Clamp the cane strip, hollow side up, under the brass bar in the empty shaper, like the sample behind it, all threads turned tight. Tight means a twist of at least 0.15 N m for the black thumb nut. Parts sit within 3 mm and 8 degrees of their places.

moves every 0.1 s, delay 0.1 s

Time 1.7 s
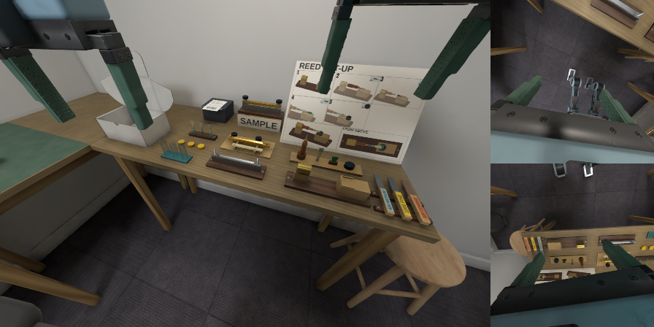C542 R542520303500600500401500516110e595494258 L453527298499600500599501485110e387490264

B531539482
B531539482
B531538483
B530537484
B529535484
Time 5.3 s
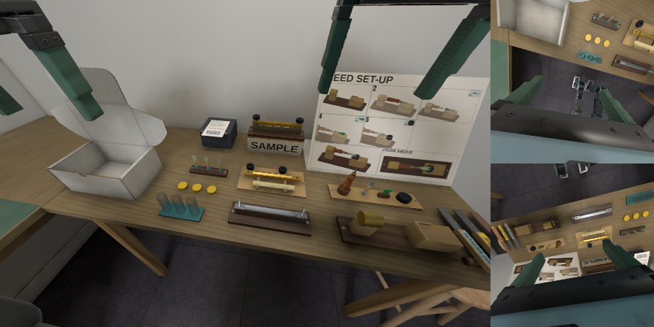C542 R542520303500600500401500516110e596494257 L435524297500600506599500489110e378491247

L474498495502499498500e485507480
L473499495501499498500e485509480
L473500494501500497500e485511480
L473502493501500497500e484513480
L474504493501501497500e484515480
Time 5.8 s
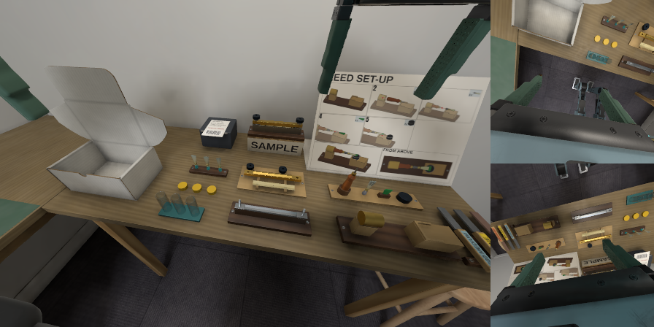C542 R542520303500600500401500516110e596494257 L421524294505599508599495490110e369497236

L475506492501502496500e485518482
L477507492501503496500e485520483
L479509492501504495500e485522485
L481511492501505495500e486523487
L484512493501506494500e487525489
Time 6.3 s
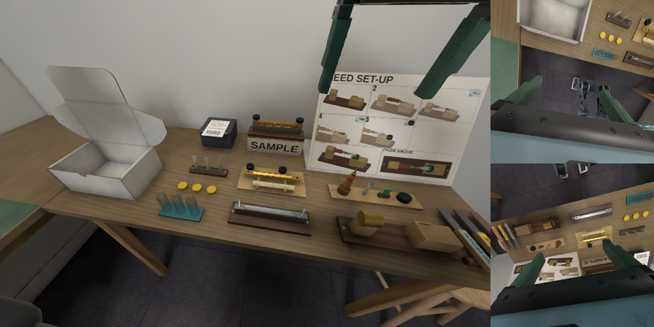C542 R542520303500600500401500516110e596494257 L409528289515598510598487483110e361508228

L488514494500507494500e488526492
L491515495500508494500e490526496
L494515496501510495500e491526498
L497515497501511495500e492527501
L501516498501513495500e493527504
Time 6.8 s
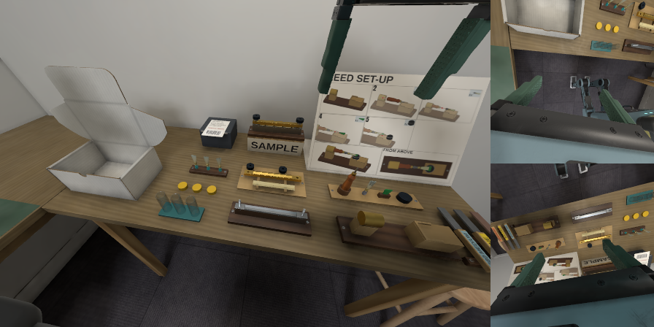C542 R542520303500600500401500516110e596494257 L405536287527596508591477467110e356523226

L505515499502514495500e495525507
L508514500502514496500e497523512
L510513501502515496500e498523514
L512512502502516497500e500520518
L515511502503517498500e500518519
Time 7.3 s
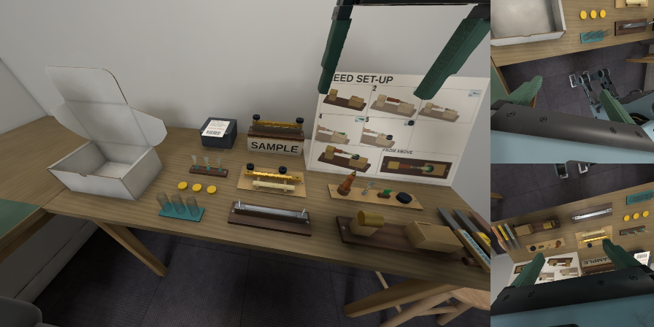C542 R542520303500600499401500516110e596494257 L410543287536593502577472442110e354535232

L517509502504518498500
L518507502504518499500e504513521
Re500499499 L518505502503518500500e505509524
L519504502504517501500e506505523
L520503502505519502500e507502525
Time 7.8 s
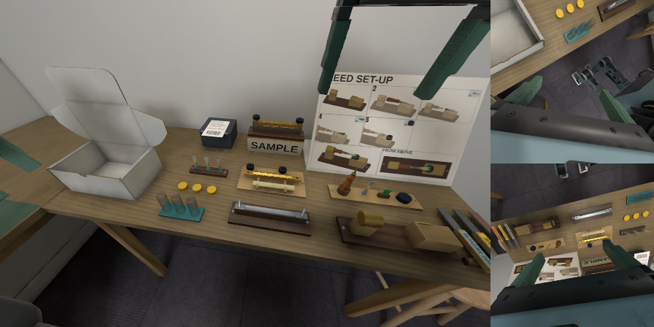C542 R542520303500600499401500516110e596494257 L419547288537593497554476419110e356541243

Re500499500 L520502501504519503500e508498524
L517501501504517503500e508496521
Re499500500 L517500500504516504500e509494520
Re499499499 L516500500504515505500e509492518
L514499499504515505500e509490516
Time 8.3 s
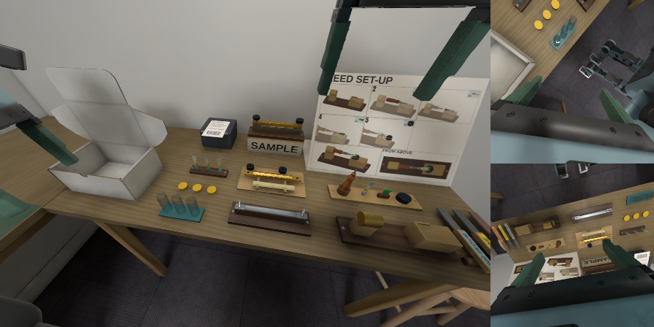C542 R542520303500600499401500516110e596494257 L429548289528596493526486405110e361538255

Re500502502 L513498499504514505500e509489515
L511498499504513506500e508489513
L510498499504512506500e508489512
L509497499504511506500e508486510
L507498499503510506500e506486507
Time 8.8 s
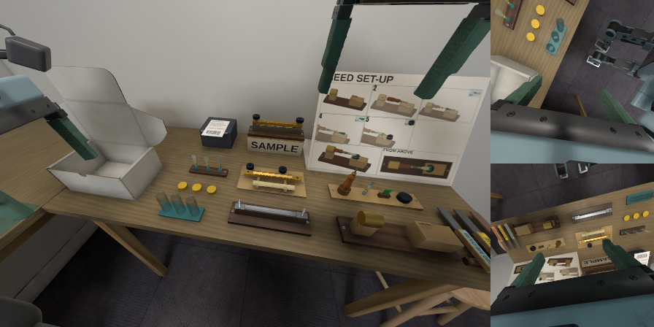C542 R542520303500600500401500516110e596494257 L434546288516599495504494400110e366532262

L506498499503509505500e507488507
L506498499503508505500e506489506
L505498499502507505500e506488505
L504498499502506505500e505489504
L502498499502505504500e505491503
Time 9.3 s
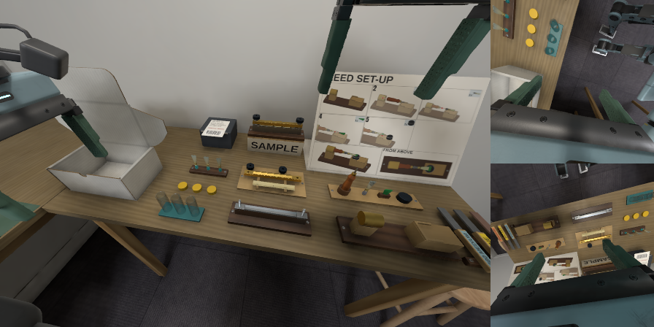C542 R542520303500600500401500516110e596494257 L437545288505600498490499401110e369525265

L502499499502505504500
L501499500501504503500e504493502
L501499500501502502500
L501499500500501501500
L500500500500501501500
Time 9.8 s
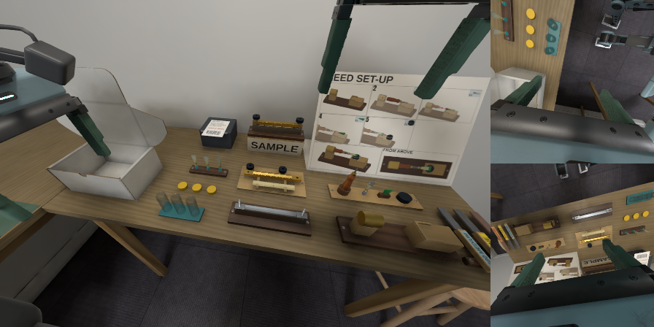C542 R542520303500600500401500516110e596494257 L438545287500600500484500401110e371522266

L500500500
hold
hold
R497508503500506500495
R494517506500513500482
R490531512500522500500
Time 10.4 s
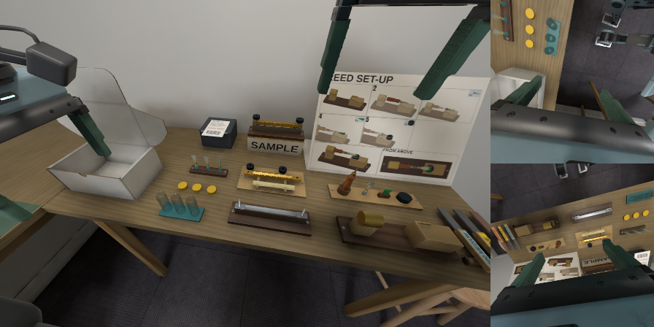C542 R541522304500600500402500522102e596495258 L438545287500600500483500401110e371522267

R487542516500530500483
R484549518500535500500e493509511
R483551519500538501485e491513514
R483551519501539500500e489517517
R483552519500539500485e487517517
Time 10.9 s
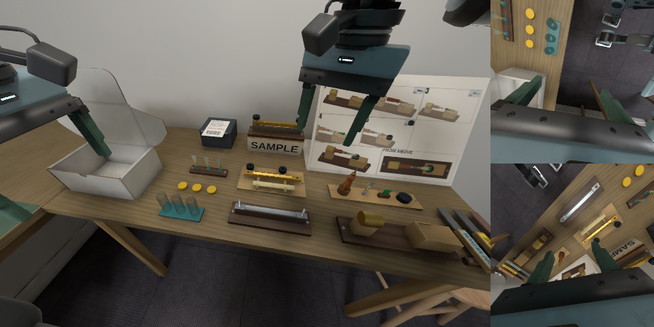C542 R534546313500600499432501573063e592502265 L438545287500600500483500401110e371522267

R482552519500538501500e484515516
R483553519501538501487
R484550519501537500500
R485545518501534500495
R488534513500526500500
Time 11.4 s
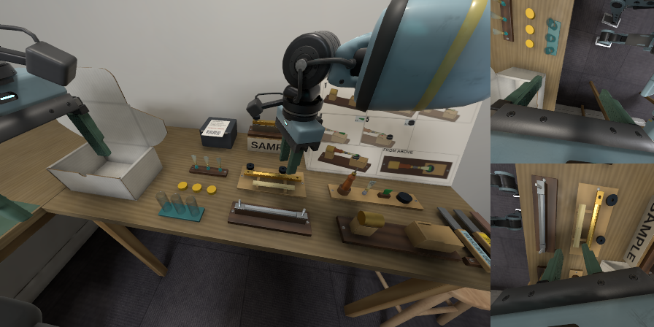C542 R525573322500600500494500600031e582511274 L438545287500600500483500401110e371522266

R492523508500518500500
R497511504501509500500
hold
R500499500
hold
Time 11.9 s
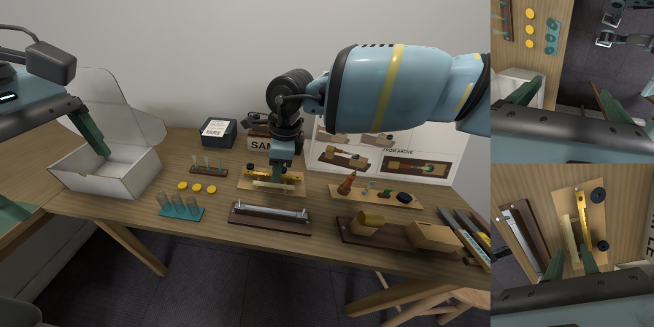C542 R522582326501600500517500599031e579514276 L438545287500600500483500401110e371522266

hold
hold
R500504500500500500496
R500509499
R500516499
R500519499
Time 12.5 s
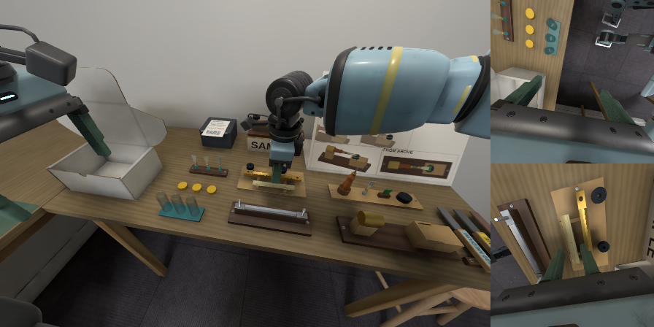C542 R522584325500600500516500599031e579515276 L438545287500600500483500401110e371522266

R500518499e500506502
R500516500e499505502
R500511500e500504501
R500508500e499502501 L500500500
Re501502500
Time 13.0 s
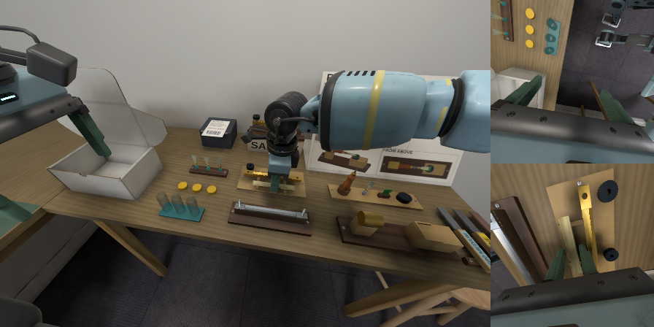C542 R522592325500600500517500599027e579518277 L438545287500600500483500401110e371522266

hold
hold
hold
R500500500500500500497
R500500500500500500496
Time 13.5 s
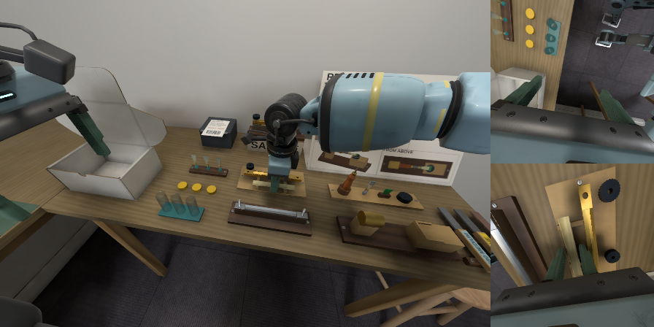C542 R522593325500600500516500599027e579518277 L438544287500600500484500401110e371522266

hold
R500500500500500500497
hold
R500500500500500500497
hold
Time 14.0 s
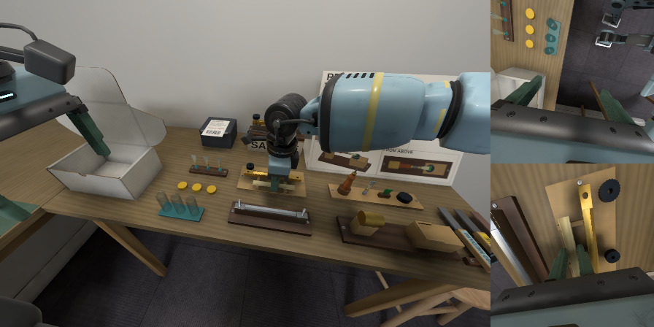C542 R522593325500600500516500599017e579518277 L438544287500600500483500401110e371522266

R500500500500500500497
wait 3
R500495500
R500490498
R498483491
R496479482
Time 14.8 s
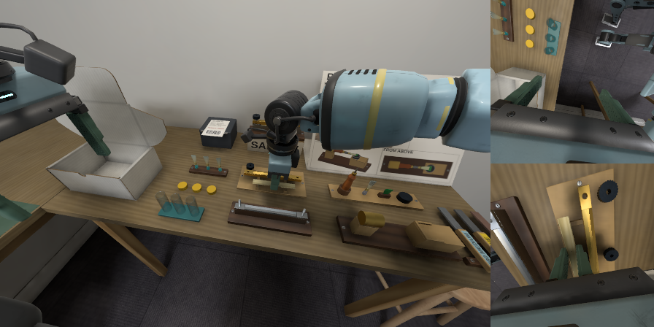C542 R522590324500600500516500599017e580516276 L438544287500600500483500401110e371522266

R493480471
R491487461e508479489
R490496459
R492502464
R495506476
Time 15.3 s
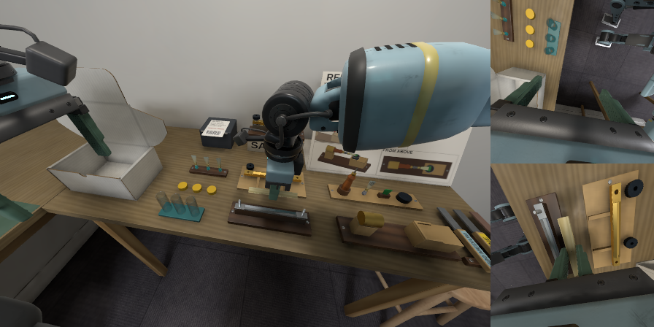C542 R518584307501600501516499599017e583508272 L438545287500600500483500401110e371522267

R497505487
R498503494
hold
hold
hold
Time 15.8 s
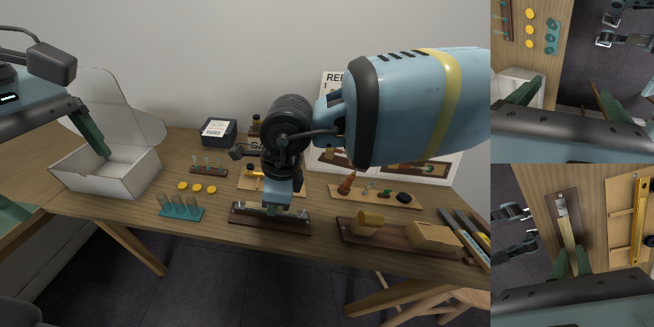C542 R516585302500600500517499599017e584508272 L438545287500600500484500401110e371522266

R500502501
R500503501
R500504501
R500505500
R500505500
R500505500
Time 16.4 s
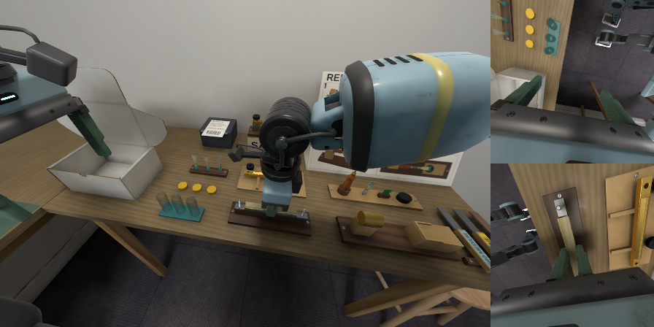C542 R516587302500600500517500599017e583509272 L438545287500600500483500401110e371522267

R500504500
R500504500
R500504500
R500505500
R500500500
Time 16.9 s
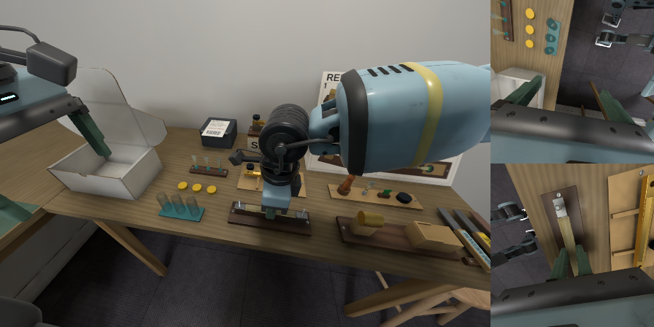C542 R516589302500600501517499599017e583510273 L438545287500600500483500401110e371522267

hold
hold
hold
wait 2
R500500500500500500516 L505500503499500494496
R500499500 L512500507498500488486
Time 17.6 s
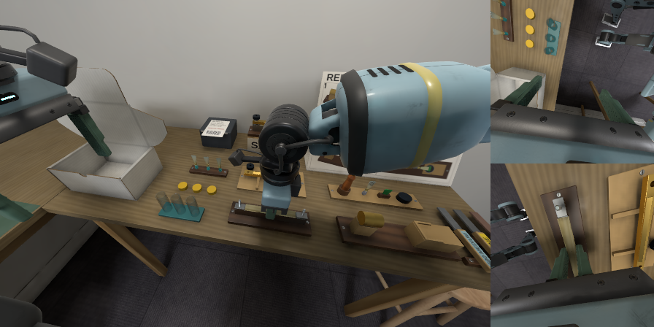C542 R516589302500600500516500599024e583510273 L439545288503600499483500401108e370523266

R500495500 L520500512496500478500
R500489502 L527500517495500470489
R501484510 L531498520494500465500
R501482520 L533497521494500463490
R502485536 L533496522494499462500e490520489
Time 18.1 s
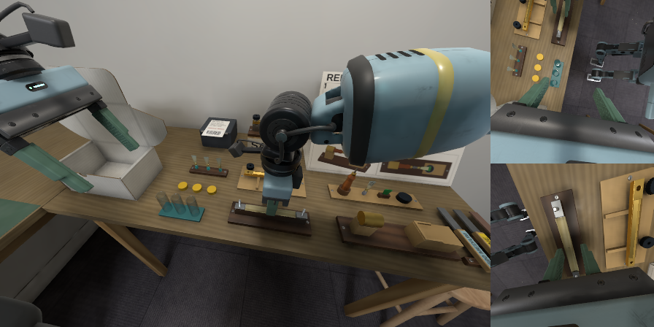C542 R517583306500600500517500599033e583508272 L453544297553584490483499402075e366532263

R503490549500500500503 L532495523494499461489e493517492
R503494555 L531493523494499461500
R503496552 L529493522494499463490
R502497538500500500500 L524494519495499468500
R501498522 L518496515496500475500
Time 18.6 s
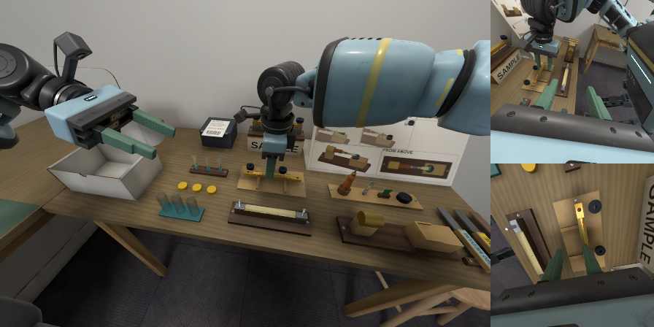C542 R518579331500600499517501599036e573516277 L469541307593532484483500401053e365542262

R501499514 L515496512496500478496
R501500509 L514496510497500481500e508527510
L511497509497499485500e510536509
L506499506498499490500e508527506
hold
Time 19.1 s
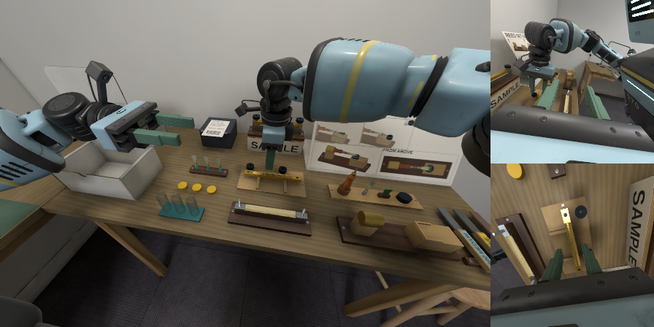C542 R518579335500600500516500599036e570517278 L475540313599501483483500401049e369556267

hold
R500499500
R500500500500500500497 L500500500
R500503500
R500509500
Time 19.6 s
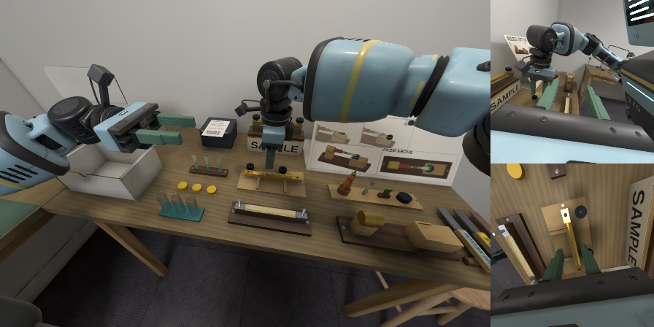C542 R518579335500600500516500599033e570517279 L475539313599500484484500401049e369556267

R500517500
R500523500e500507502
R500524500
R500521500
R501516500
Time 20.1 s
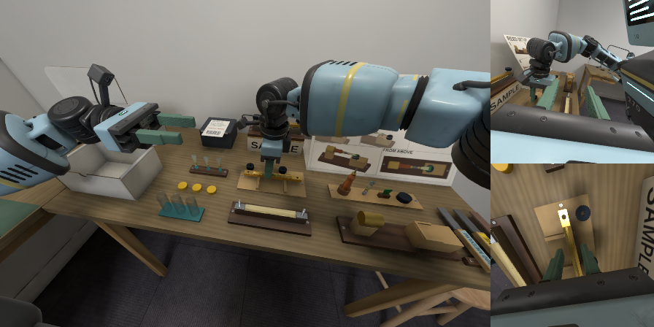C542 R518590335500600500517500599033e570522280 L475539313599500484484500401049e369556267

R500511500
R500505500
hold
R500500500
hold
R500500500500500500467
hold
